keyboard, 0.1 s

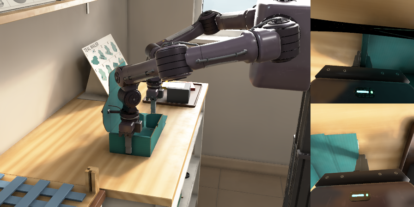R 4 662 1607, 0 100 0, 22 0 98, 0. L -83 650 1214, -1 100 0, 21 0 98, 9. Base. Camera 1534, 1 36 93, 100 -2 0

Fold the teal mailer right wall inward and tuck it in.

R> r2 L> x5
